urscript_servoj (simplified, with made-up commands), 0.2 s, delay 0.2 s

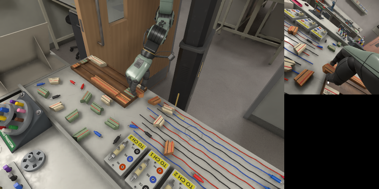R joints -106 -20 127 -19 -75 31, 29 346 69, 0 0 -100, 27 96 0, 16, tips 19 33 149, 20 81 150, 8 55 76, -13 52 67. Torso joints 817. Base. Camera -247 852 637, 31 -62 -72, -88 -48 3
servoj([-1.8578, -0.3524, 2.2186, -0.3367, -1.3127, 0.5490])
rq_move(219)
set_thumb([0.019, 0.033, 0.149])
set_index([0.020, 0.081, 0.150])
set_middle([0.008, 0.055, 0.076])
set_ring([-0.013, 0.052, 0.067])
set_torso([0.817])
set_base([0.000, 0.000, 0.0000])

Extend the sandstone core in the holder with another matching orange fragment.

servoj([-1.6830, -0.3777, 2.2373, -0.2357, -1.2572, 0.3747])
rq_move(253)
set_thumb([0.021, 0.049, 0.145])
set_index([0.023, 0.066, 0.146])
set_middle([0.009, 0.055, 0.075])
set_ring([-0.013, 0.051, 0.067])
set_base([0.000, 0.000, 0.0004])
